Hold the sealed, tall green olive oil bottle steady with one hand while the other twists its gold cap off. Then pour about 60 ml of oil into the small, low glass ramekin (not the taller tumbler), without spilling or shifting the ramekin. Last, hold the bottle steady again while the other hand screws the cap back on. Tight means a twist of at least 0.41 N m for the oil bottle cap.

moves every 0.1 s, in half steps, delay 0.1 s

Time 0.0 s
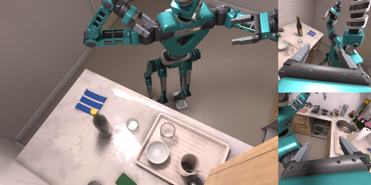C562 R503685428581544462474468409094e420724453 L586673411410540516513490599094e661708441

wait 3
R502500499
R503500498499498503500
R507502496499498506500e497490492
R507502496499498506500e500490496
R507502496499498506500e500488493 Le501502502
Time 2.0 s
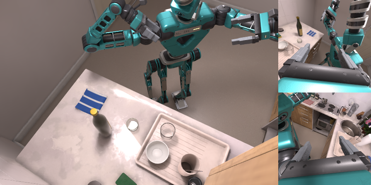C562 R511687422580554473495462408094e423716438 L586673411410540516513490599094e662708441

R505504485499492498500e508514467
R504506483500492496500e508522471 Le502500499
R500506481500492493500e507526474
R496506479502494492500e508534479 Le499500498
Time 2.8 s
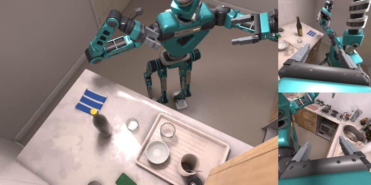C562 R510690414587546482501463407094e426728427 L586673411410540516513490599094e661708441

R479514473504504491500e503544505
R476514473504508488500e503546512
R474516474505510490500e499542522
R471518476505510492500e498534527
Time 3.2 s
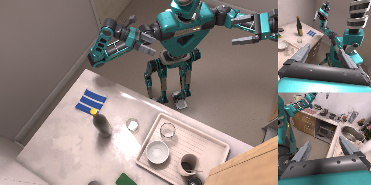C562 R505692408590539480495466406094e427738428 L586673411410540516513490599094e661708441

R468518475505512492500e499534529
R466520476505514492500e500534531
R466522479506516494500e500530533
R467522481504516495500e499524536
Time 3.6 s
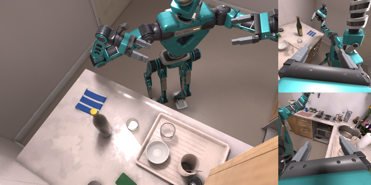C562 R498696403590534474484470406094e427746435 L586673411410540516513490599094e661708441

R466520484505516497500e497520540
R464520485505516497500e498516539
R464520487504516500500e497514540
R466520491503516501500e498508539
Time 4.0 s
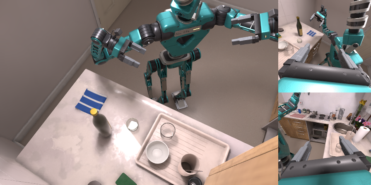C562 R491701399588532464471474408094e427751443 L586673411410540516513490599094e661708441

R470516493504516502500e497506537
R471516495504514502500e498502534
R473514495504512502500e499502532
R476512496504512502500e498500527
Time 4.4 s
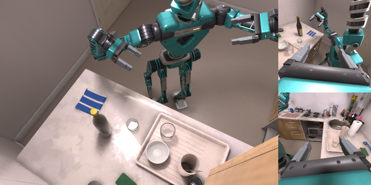C562 R483705397582534455461476411094e426753452 L586673411410540516513490599094e661708441

R480510498504510502500e499500524
R483508499501508502500e499500522
R486506500501506502500e499500517
R490506499501504502500e500498512
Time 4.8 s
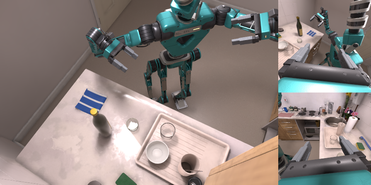C562 R479707397578536449455478414094e426753457 L586673411410540516513490599094e661708441

R493504500501504502500e500498507
hold
hold
hold
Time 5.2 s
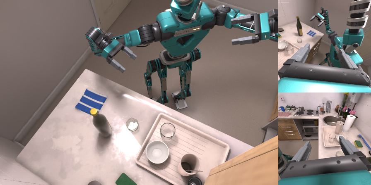C562 R477708397576537447452478415094e426753459 L586673411410540516513490599094e661708441

R475524487501502497500 L489508486487504499500
R449548471502506496500 L476516473472508496500
R432562463503510493500 L464524461464512495500
R427566459503514493500 L462526458458514493500
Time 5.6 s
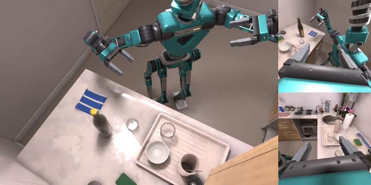C562 R472713394576537446450479416094e428756461 L584675408411543515516500599094e659708439

R428568458505516492500e517524527 L461528456455516493500
R429570455505516492500e515518524 L458530456452518492500
R428570453505516492500 L455532458451520490500
R430568452504516491500 L456530459453520489500
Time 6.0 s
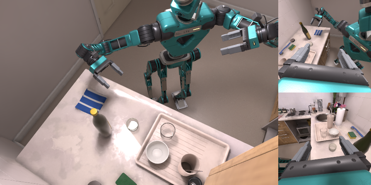C562 R456728384572534439440485421094e432762467 L575681399415552510529531590094e652708432

R432568448504518491500 L457530461455522488500
R434570444505518492500 L458530463455522488500
R438570442505516492500 L457530466455524488500
R441568440505516492500 L458528467458524489500
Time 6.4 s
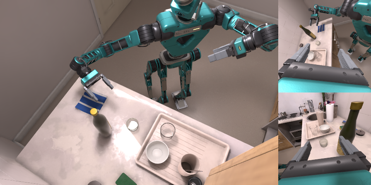C562 R440744373566531432430492429094e434765466 L565688390421562503547556568094e643707426

R445566438505514492500 L460526471462524488500
R452560438503512493500 L465522475465522489500
R461550446502510496500 L473518479470518490500
R473536458501508497500 L482514486479512492500
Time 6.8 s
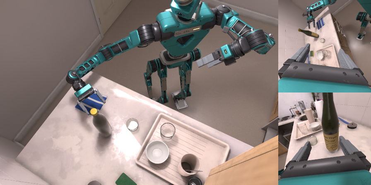C562 R428759360561529427423499436094e433765459 L556694383427568498562568539094e636706422

R487518475 L490508492488506496500
L496502498
hold
hold
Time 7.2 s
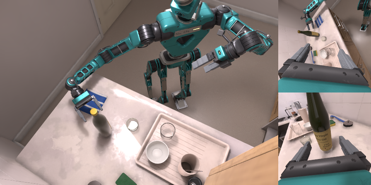C562 R425764354559528425421500438094e433765454 L554696381429571495567569527094e633706421

R515508483
R534516464
R546520452
R548520449
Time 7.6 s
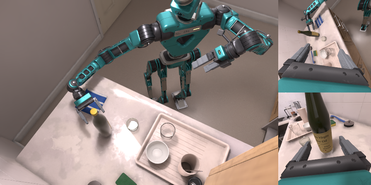C562 R428766350559529425421500438094e433765453 L554695381429571495567569528094e633706421

R543518452
R534516457
R526512467
R520510476
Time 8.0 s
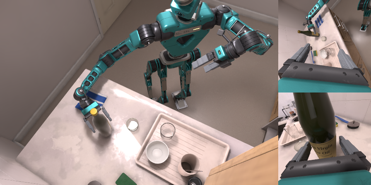C562 R438770339559529425421500438094e435767447 L554695381429571495567569528094e633706421

R510506486
hold
hold
R498500501500502500460
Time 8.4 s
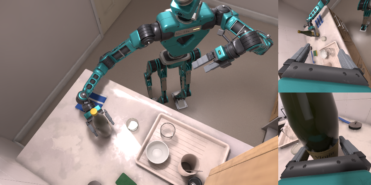C562 R441771336559529425421500438094e435767445 L554695381429571495567569528094e633706421

R500500500500500500460
R500500500500500500460
R500500500500500500460
R500500500500500500460
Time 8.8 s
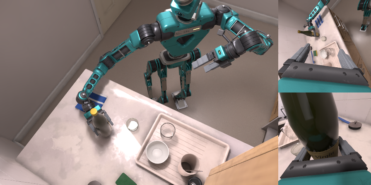C562 R441771336559529424421500439078e435767445 L554695381429570495567569528094e633706421

R500500500500500500490
R500500500500500500490
R500500500500500500490
hold
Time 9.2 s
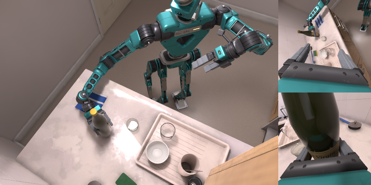C562 R440771336559529424421500439076e435767445 L554695381429570495567569528094e633706421

hold
hold
hold
R500482500
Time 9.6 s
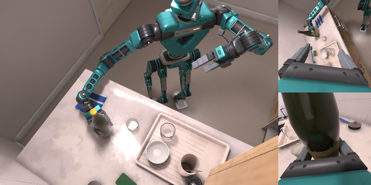C562 R440771336559529424421500439075e435767445 L554695381429570495567569528094e633706421

R500464500
R500442500500500500500
R501436502
R501456502
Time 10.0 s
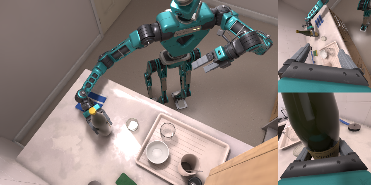C562 R440765336559529425421500439075e434764445 L553696381429571495567569528094e633706421

hold
R500496500
hold
hold
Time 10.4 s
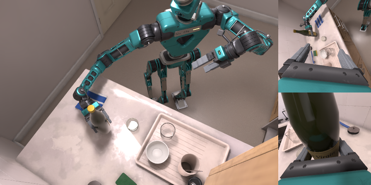C562 R440760336559529424421500439075e432762445 L553696381429571495567569528094e633706421

hold
R510470505498498504500 L493504497493506497500
R526444507496498509500 L485510491484512493500
R546428513495496515500 L478514488478514491500
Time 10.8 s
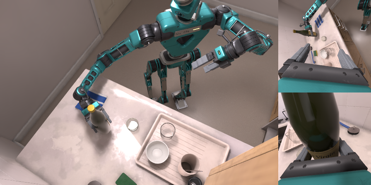C562 R441758336559529425421499438075e432762445 L553696381430571495568569525094e633706421

R566430518495494518500 L477516486476516489500
R579442521491492520500 L474516485476520489500
R590458524491492522500 L474518485475520490500
R597482526492492524500 L473518487474520488500
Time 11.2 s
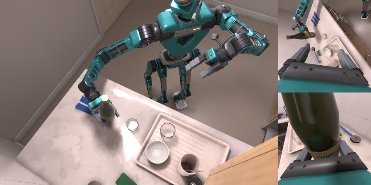C562 R455744339558534425425486436075e429757447 L548699378435575491575566504094e628705419

R600500527492492524500 L474516488474520488462
R599520525492492524500 L474514488475520487500
R596532525492492524500 L474514488475520487500
R591542525492492521500 L475516490475520487500
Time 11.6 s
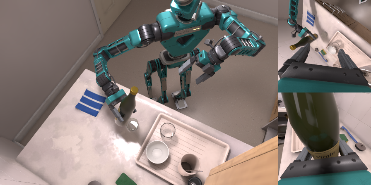C562 R477744345555540426433468433075e428756448 L541703375440579486580557480092e622704418

R589546525492492521500 L475516490475522487500
R584542525494492520500e492478484 L476512492478520488500
R579534524495494518500e493474474 L477512493481518488500
R567520520496496512500e496476467 L482510495484514489500
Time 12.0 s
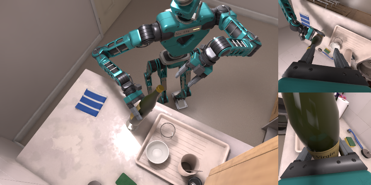C562 R497754350552544427443454432075e427753447 L536706372445581481580543458056e617702417

R552506515497498507500 L488506496487512491500
R527500509498498504500 L492504498
L497502499497502499500
hold
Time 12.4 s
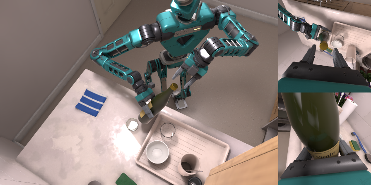C562 R508757353551546427448449432075e426749441 L533708371449583478578534447056e614702417

hold
L487516499500500500496
R500496500 L475534497
L468542494
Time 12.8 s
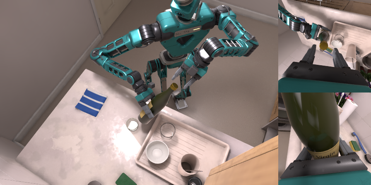C562 R508757353551546427448449432075e426749441 L532710371449583477578534447056e613702416

L473540491
L479534492
L485524495
L492512498
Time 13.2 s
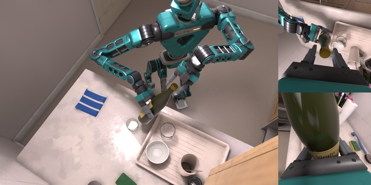C562 R508757353551546427448449432075e426749441 L526718369449583478578534447052e610706415

hold
L501500502
L501500502499498498460
L501500502500498500460
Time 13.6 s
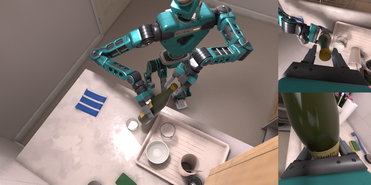C562 R508757353551546427448449432075e426749441 L524720369449583478578534447052e609707415

L501498502500500500460
L500498500500500500460
L500498500500500500462
hold
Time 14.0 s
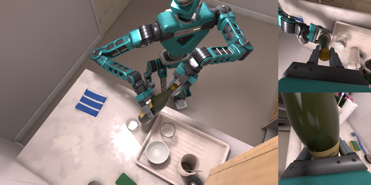C562 R508757353551546427448449432076e426749441 L525720368449583477578533447032e609707415

hold
hold
R500498500499500503500 L499500503510482505500
L499500503525460513500
